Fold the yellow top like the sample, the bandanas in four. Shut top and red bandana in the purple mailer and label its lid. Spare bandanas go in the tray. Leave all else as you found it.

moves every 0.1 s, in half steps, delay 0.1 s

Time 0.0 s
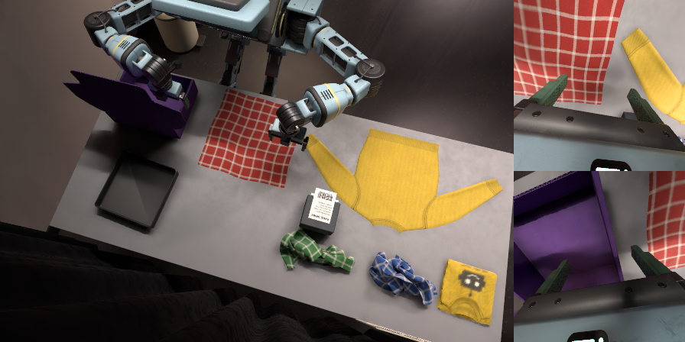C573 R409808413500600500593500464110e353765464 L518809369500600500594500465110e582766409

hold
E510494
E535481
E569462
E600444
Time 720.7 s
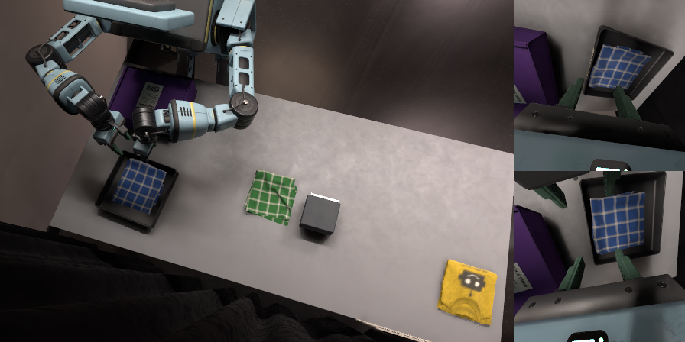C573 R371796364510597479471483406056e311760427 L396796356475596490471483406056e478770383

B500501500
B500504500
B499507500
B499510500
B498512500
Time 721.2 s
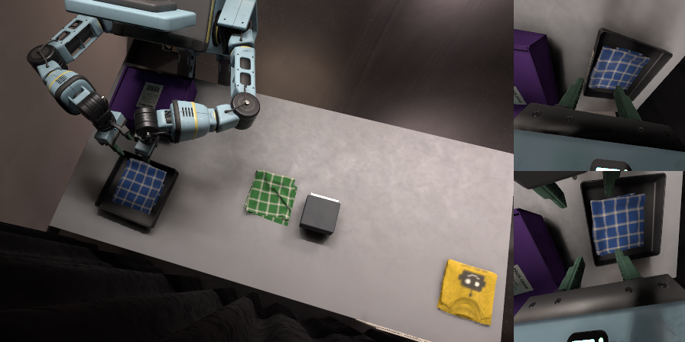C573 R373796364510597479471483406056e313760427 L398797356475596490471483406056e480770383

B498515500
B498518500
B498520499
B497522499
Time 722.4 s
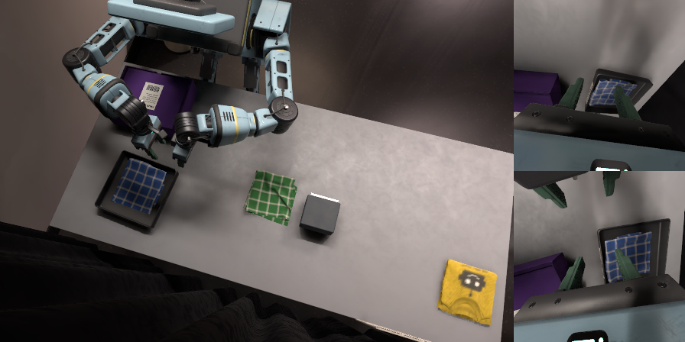C573 R405796359510597479471483406056e343760423 L429796351475596490471483406056e510770378

B496537500
B495538499
B495539499
B495540500
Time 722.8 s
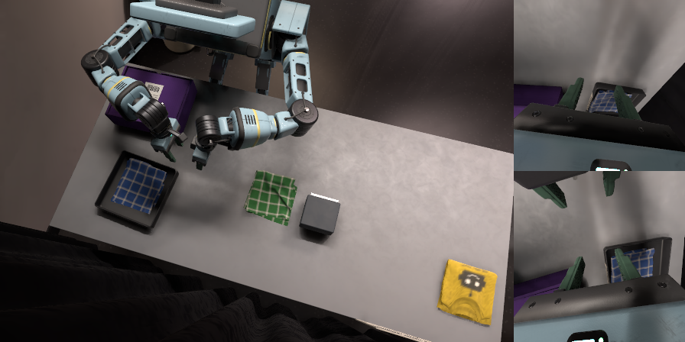C573 R421796357510597479471483406056e359760421 L445797349475596490471483406056e526770376

B496540500
B496540500
B495540499
B495540499
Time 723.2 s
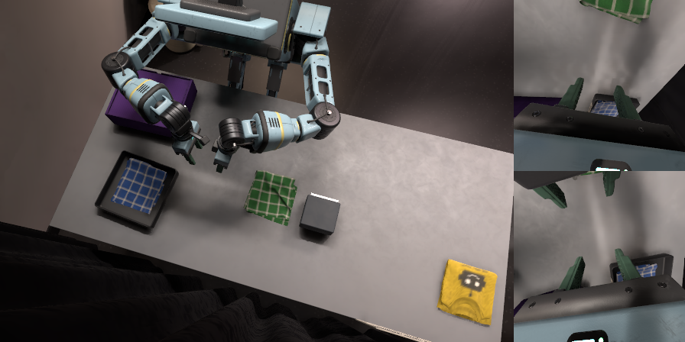C573 R438796354510597479471483406056e377760418 L463797346475596490471483406056e543770373

B495539499
B496538500
B496538500
B496537500
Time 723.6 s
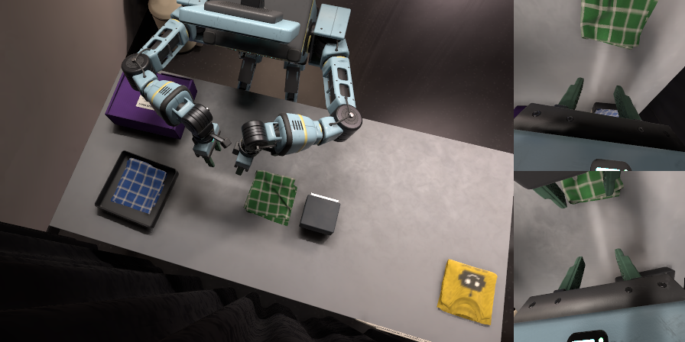C573 R455796352510597479471483406056e393760416 L479797344475596490470483406056e560770371

B496535500
B496533500
B496532499
B496530499
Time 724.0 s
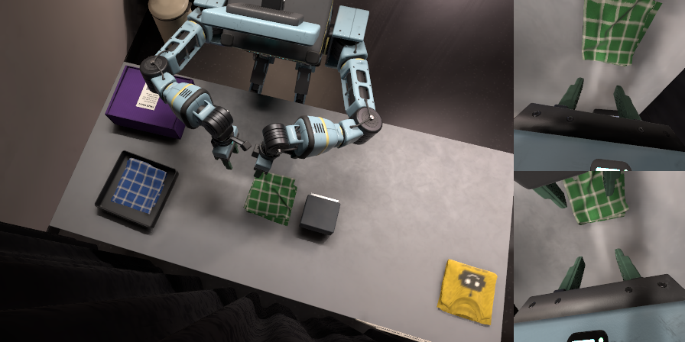C573 R470796349510597479471483406056e409760413 L494797341475596490470483406056e575770368

B497528500
B497526500
B497524500
B497522499
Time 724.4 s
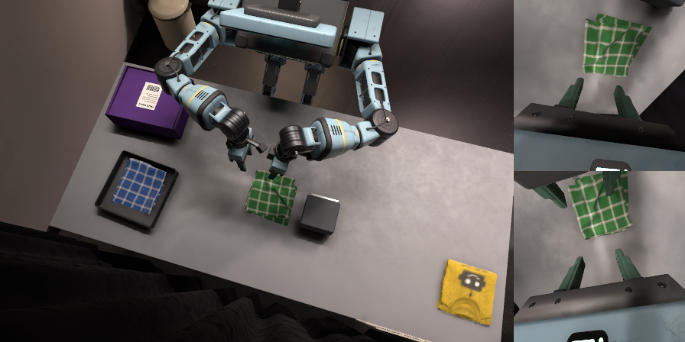C573 R481796347510597479471483406056e421760412 L506797340475596490470483406056e587770366

B498520500
B498517500
B498514500
B499511500
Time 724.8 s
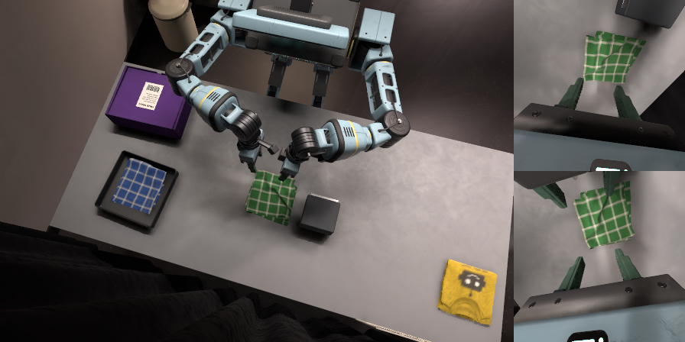C573 R490796346510597479471483406056e430760410 L514797338475596490470483406056e596770365

B499509500
B499506500
hold
hold
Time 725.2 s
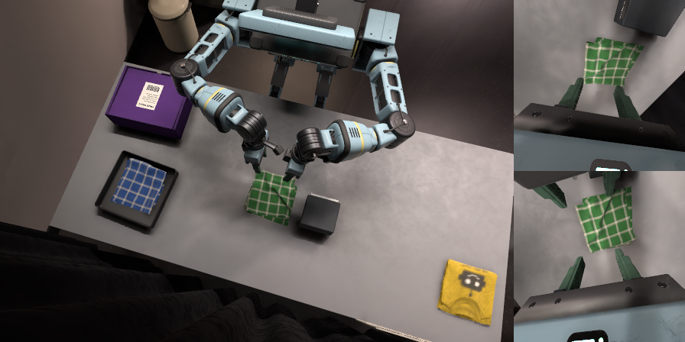C573 R493796346510597479471483406056e434760410 L518797338475596490470483406056e600770364

hold
hold
hold
R501514502502500499500 L501514502502500499500
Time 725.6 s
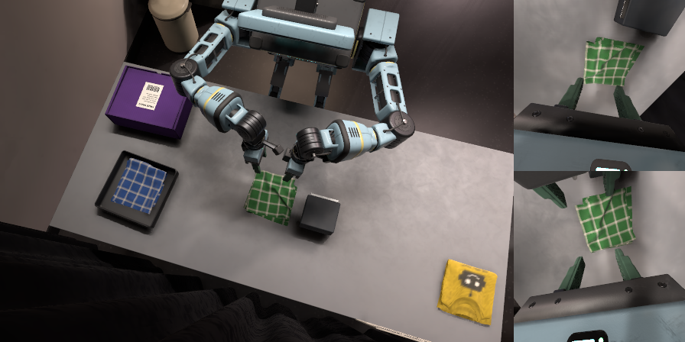C573 R493796346510597479470483406056e434760410 L517797338475596490470483406056e600770364

R499530502506500498500 L499530502506500498500
R497548503512500497500 L501548504512498497500
R497560505513498496500 L502560506513498496500
R500570506513498496500 L500570506515498496500
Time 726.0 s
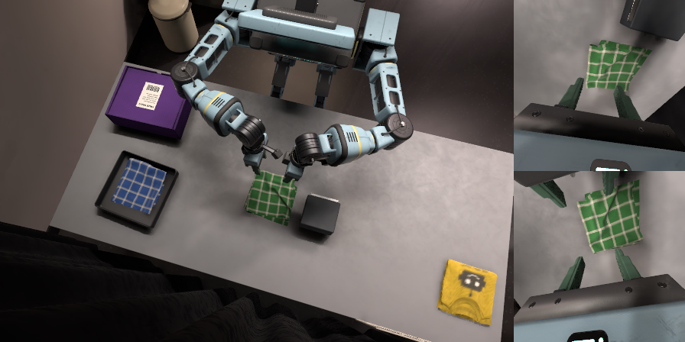C573 R492804347512598485470489405056e433764409 L518804339477597496471489405056e600773364

R500574506515500496500 L500572506515500496500
R500574506513500496500 L502572506512500497500
R502572506510500497500 L502572506510500497500e501532502
R501570504506500498500 L502572506e505530503
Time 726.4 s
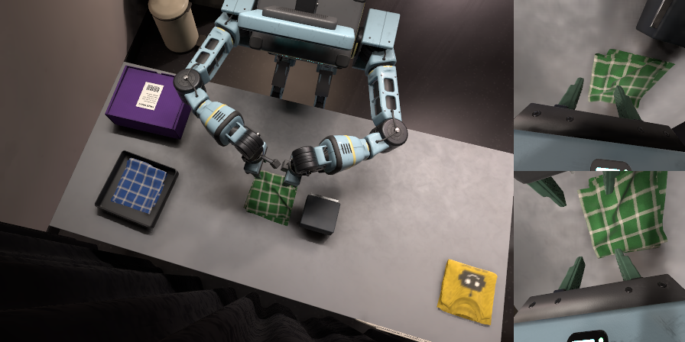C573 R492820348515599495471499404056e434772408 L518820340480598505471499404056e599781364

R501566504 L501566504504500499500
R501552504502500499500 L502554501
R501536502 L500536500
R500518500 L500518500
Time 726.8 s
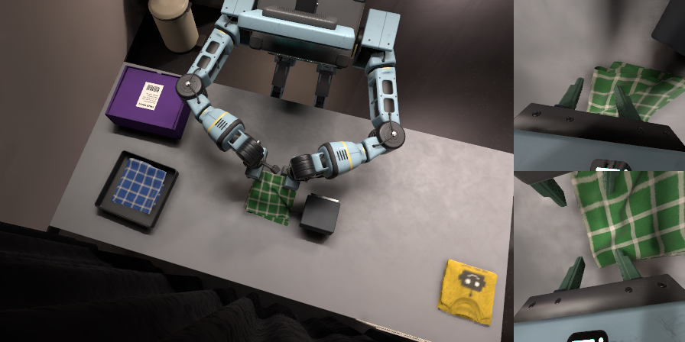C573 R493832348515599497471502404056e434780408 L518833341481598508471502404056e599788365

R500506500
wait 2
R500500500 L500500500
R500502500 L500502500
hold
R500502500 L498504501
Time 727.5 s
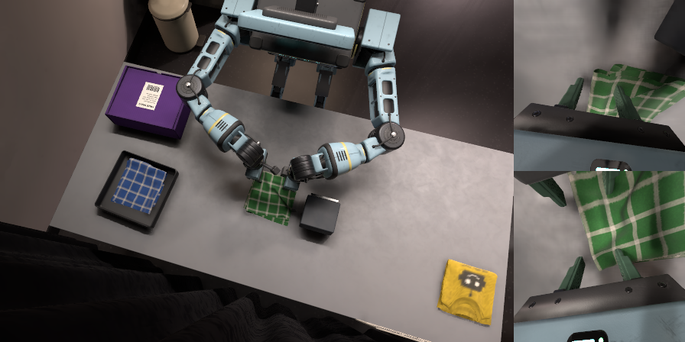C573 R493834348515599497471502404056e434781408 L518834341481598508471502404056e599789365

R500502500 L498504501
L498504501
R502502499 L500504500
R502502499 L500504500
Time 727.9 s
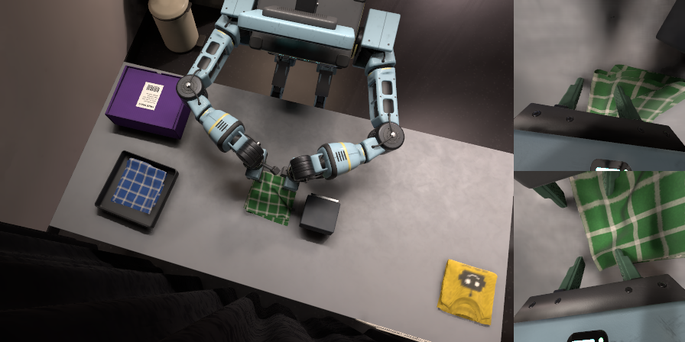C573 R493834348515599497471502404056e434781408 L518835341481598508471502404056e599789365

R500502500 L500504500
R500502500 L500506500
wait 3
R499502498
hold
R500502500
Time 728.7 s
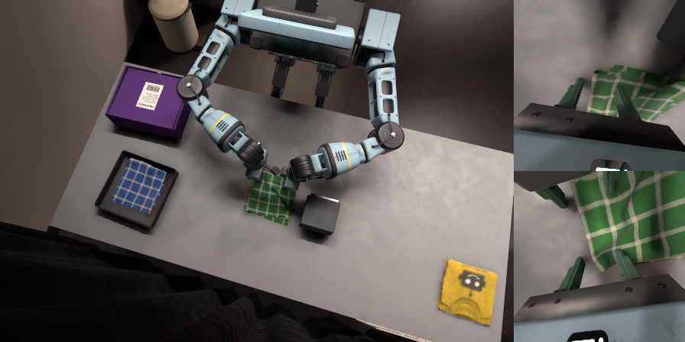C573 R493835348515599497471502404056e434782408 L518836341480598507471501404056e599790365

R500502500
R500504500 L500504500
hold
hold
hold
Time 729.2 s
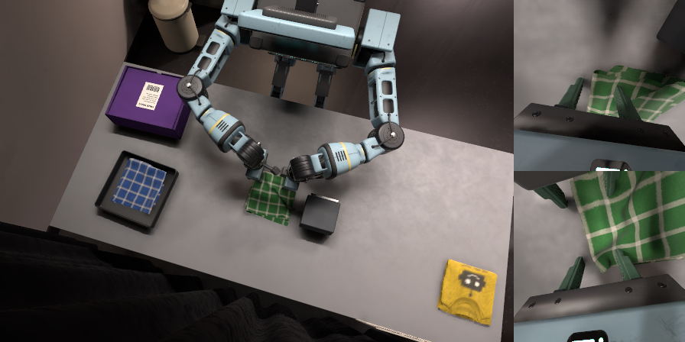C573 R493835348515599497471502404056e434782408 L518835341480598507471501404056e599790365

R501504504 L502504506
R503504510 L503504512
R504502515 L505504517
R505504517 L503504520
R505504519 L503504520
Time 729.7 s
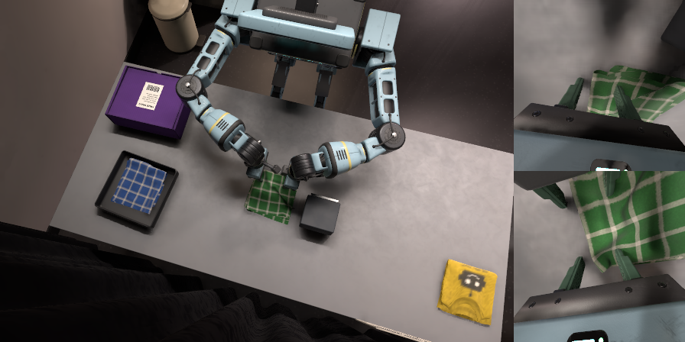C573 R493835350515599497471501404056e433782409 L518836343480598507471501404056e600790365

R503502520 L505504517
R503504520 L505504517
R505504517 L505504519
R505504517 L505504519
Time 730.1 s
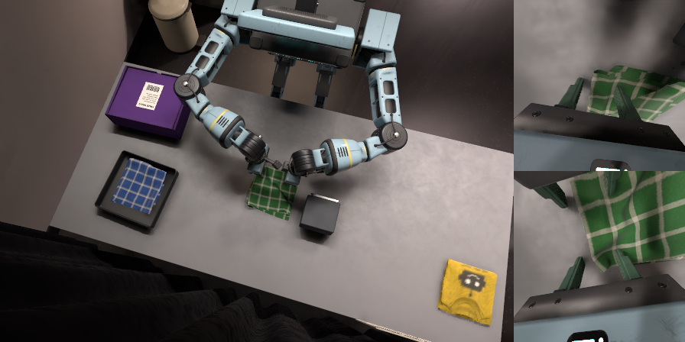C573 R494835354515599497471501404056e431782410 L519836346480598507471501404056e602791365

R505504519 L505504519
R505504519 L505504519
R505504519 L505504519
R503504520 L505504519
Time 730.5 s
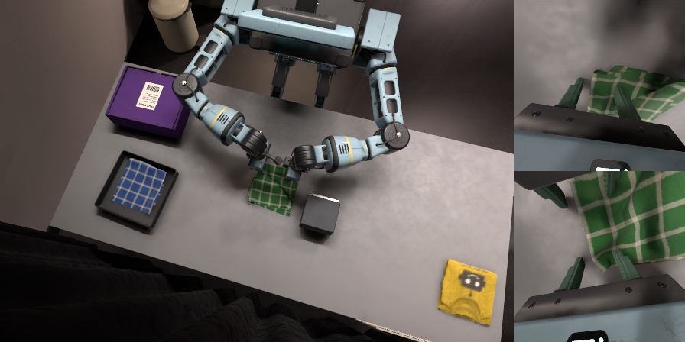C573 R495835358515599496471501404056e429782411 L520836350480598507471501404056e604791366

R503504520 L505504519
R505504519 L505504519
R505502517 L505504517
R505504517 L505504517
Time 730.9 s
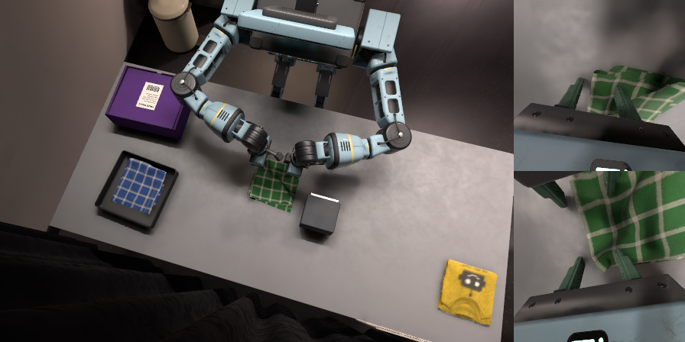C573 R496835362515599496471501404056e428782412 L521836354480598507471501404056e606792366

R505504519 L505504519
R504504515 L504504515
L502504508
hold
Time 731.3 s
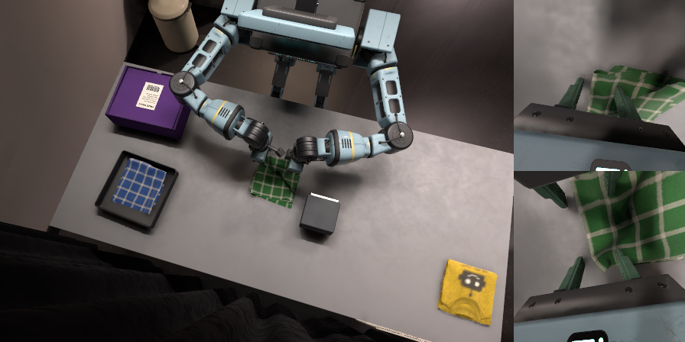C573 R497835365515599496471501404056e427782413 L522836357480598507471501404056e607792366

hold
B497500500
B488500500
B476499500
B463499500
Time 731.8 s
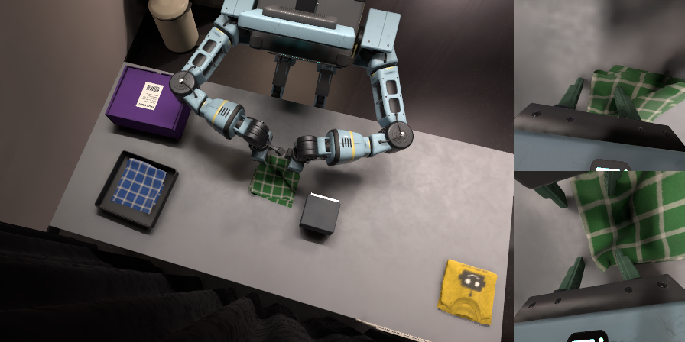C573 R498835366515599497471501404056e427782414 L522836359480598507471501404057e608792368

B453499500
B445499500
B439499500
B436499500
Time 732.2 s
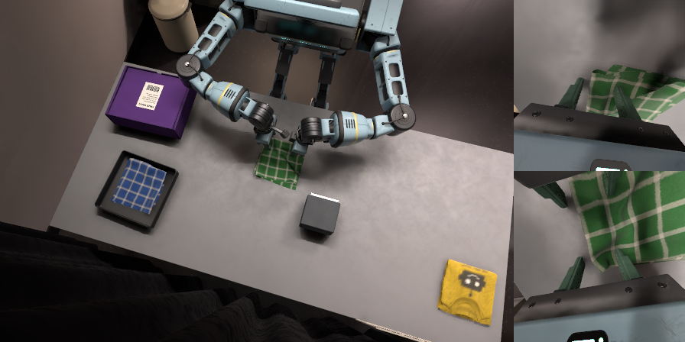C573 R502835385515599497471501404056e432782433 L527836378480598507471501404056e613792386

B436499500
B438499500
B443499500
B451500500
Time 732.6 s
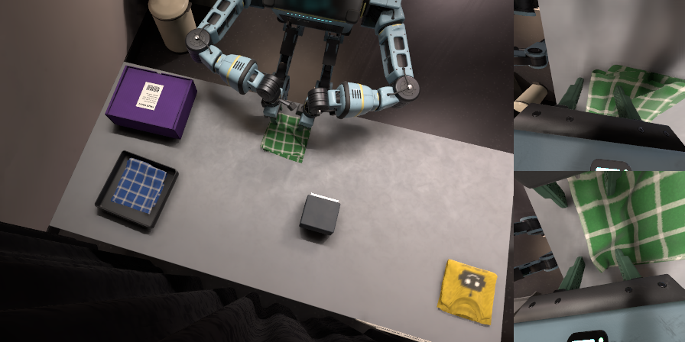C573 R509835412515599497471501404056e439782460 L534836405480598507471501404056e620792413

B461500500
B472500500
B485499500
hold
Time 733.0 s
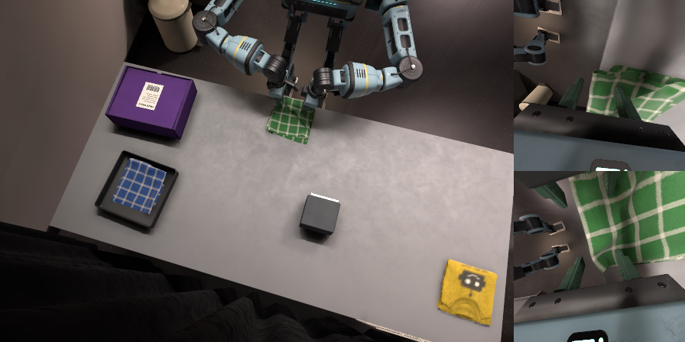C573 R514835430515599497471501404056e444782477 L539836423480598507471501404056e624792431

hold
hold
hold
hold
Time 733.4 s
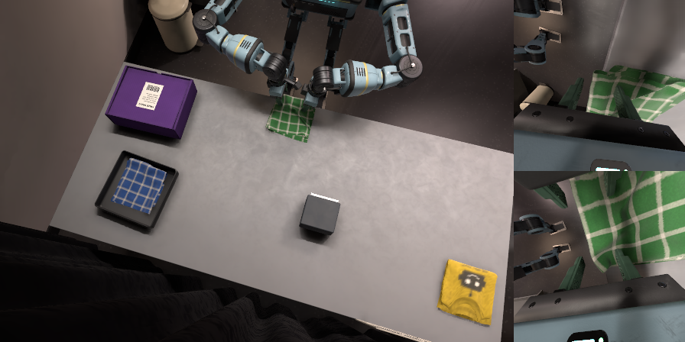C573 R514835431515599497471501404056e444782478 L539836423480598508471501404056e624792431

hold
R500502500496500501500 L500502500494498502500
R501504502490498503500 L501504502488498503500
R501506504483498505500 L501506504485498504500
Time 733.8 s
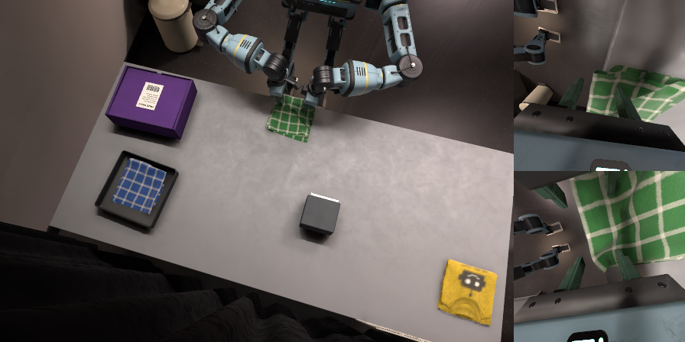C573 R514835431515599495471500404056e444782478 L539836423480598506471500404056e625792432

R502506506479500506500 L502506506479500506500
R502508506475500507500 L502508506475500507500
R501508504473500508500 L501510504473500508500
R501510504471500508500 L501510504471500508500
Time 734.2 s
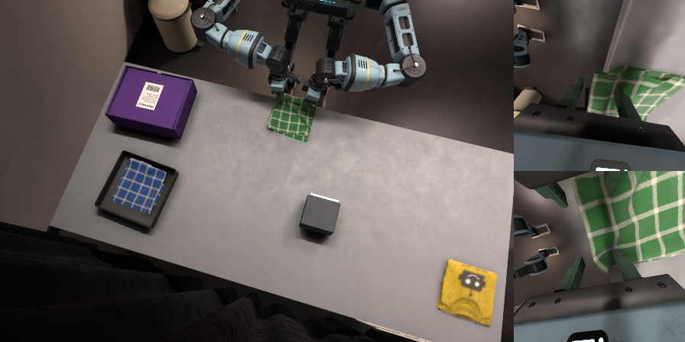C573 R514837432510598480472484405056e441782480 L539837424476597490472484405056e628793432

R501510504471500508500 L502510506472500510500
R502510506471500508500 L502510506472500510500
R501510504471500508500 L503510503469500509500
R501510504471500508500 L503510503469500509500
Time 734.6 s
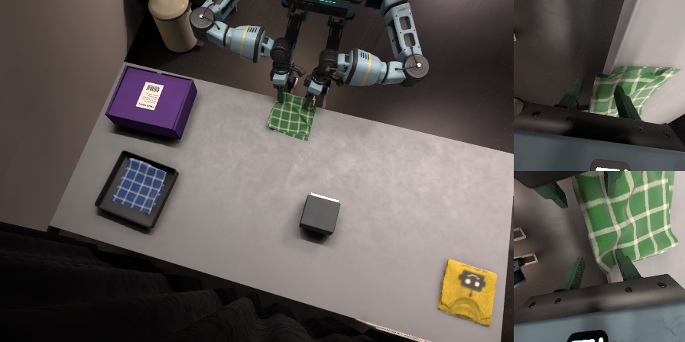C573 R515838432504591459474461412056e440783481 L539838425469590470474461412057e632795434

R501510504471500508500 L501510504471500508500
R501510504471500508500e507510496 L501510502471498508500
R501508502471500508500 L501510502473498508500
R502508501475500507500 L501508502475500507500e504514505
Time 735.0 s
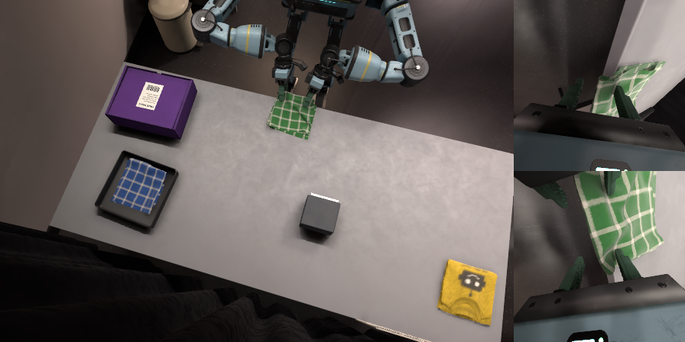C573 R515840433498580440477441423056e441785481 L539840426464579450477441423057e634799435

R502506499479500506500 L501506502479500506500
R500506500483500505500 L500506500483500505500
R500504500488500503500 L500504500488500503500
L500504500494500502500
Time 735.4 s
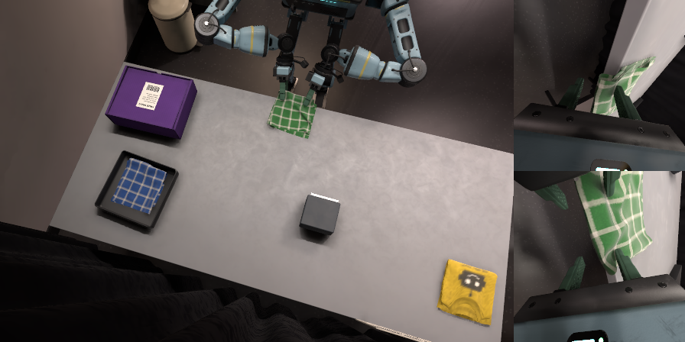C573 R515841433495568427480427434056e442789480 L539841426460567438480428434057e634803436

hold
R500502500500500500500 L500502500
hold
hold
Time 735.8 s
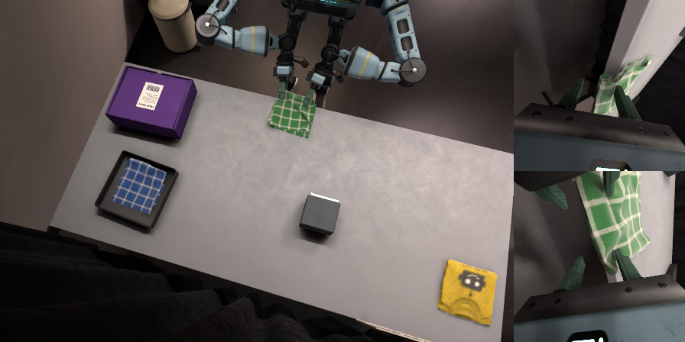C573 R515841433495566425481426436056e443789480 L539841427459565436481425436057e634803437

R499504498489500505500e510502493 L501504496488500503500
R501508496477500508500e530470475 L500508494477498506500
R503508497475500507500e565404451 L500508494475498507500
R499510498477500506500e602370442 L498506494477500506500
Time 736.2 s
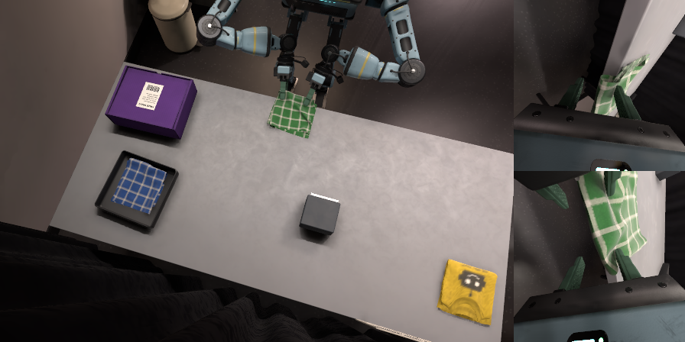C573 R515841433493559419483420443056e445787477 L539841426458558430483420443057e634806438

R493510496479502508496e623378451 L498506492477500508496
R490508493477502508500e629410464 L498504492476500509500
R492504492481502507492e606444479 L500502492479500506490
R494500493e554470493 L498500492488498503500
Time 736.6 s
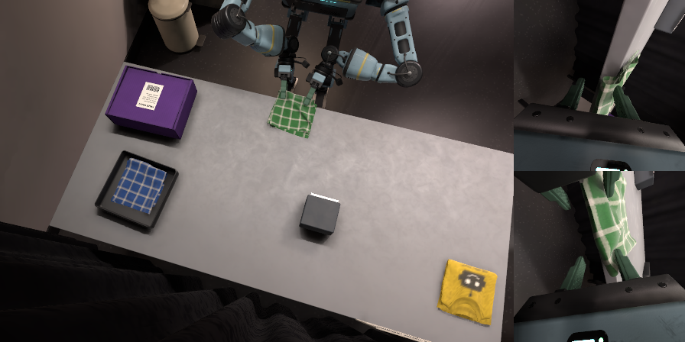C573 R515841432490541409488409460054e470763467 L539842425455542421488410459053e634810439

R495500495500502500492e515490500 L499502496498498499492
R495498495 L499498496
R497500497504502499492 L499500496504500499490
R496496495 L498496494
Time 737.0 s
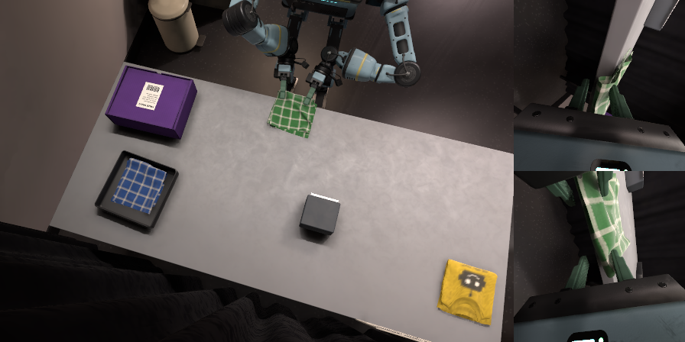C573 R514840431489536407490407465042e477759466 L539840424455536418490407465037e634811440

R497498497504500499492 L499500496504500499490
R499494496 L499496496
R499496498502500499492 L499498498503500497490
R499490498 L499494498
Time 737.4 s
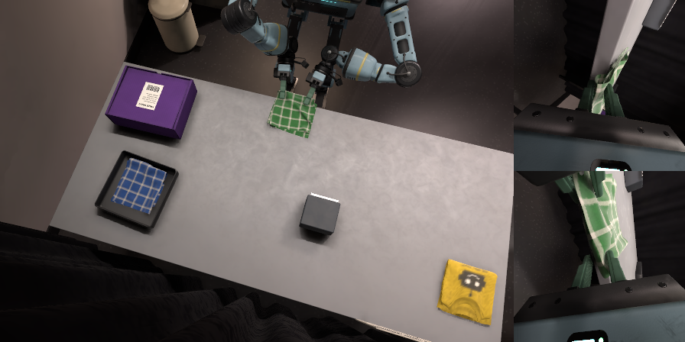C573 R514838430489537408490407464027e476757467 L539838423455536418490407465019e634810439

R499492498502500499492 L499496496504500499495
R499488498 L501492496502500499495
R500492500502500499495 L500494494
R500494500
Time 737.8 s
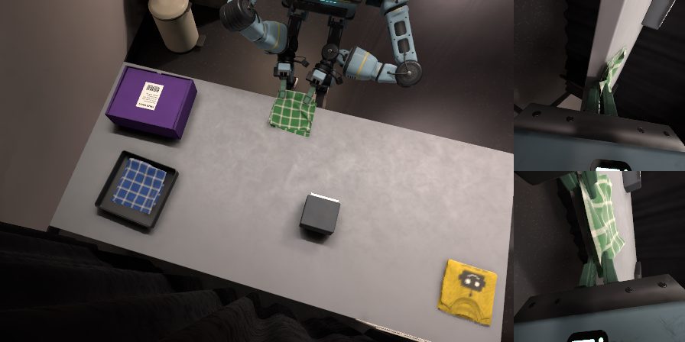C573 R514836430489537408490407464012e475755468 L539836424454536419490407464004e634809439

R500500500502500499497
hold
L499500496500500500490
hold
